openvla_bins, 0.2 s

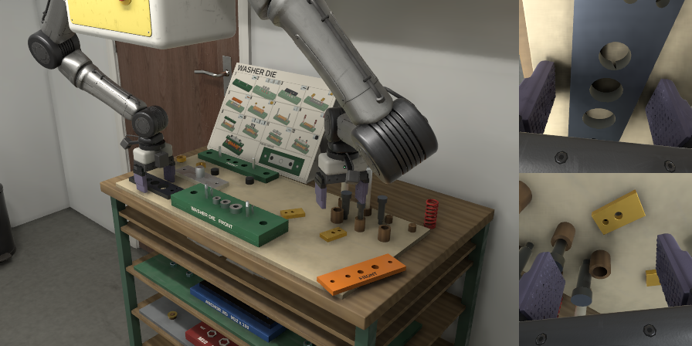R 182 56 1210, 2 92 40, -97 11 -22, 82. L -286 24 1496, 1 92 39, 69 -29 66, 82. Base. Camera 635, -1 -92 -39

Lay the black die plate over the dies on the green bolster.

128 128 128 128 128 128 223 128 128 128 128 128 128 124 128 128 128
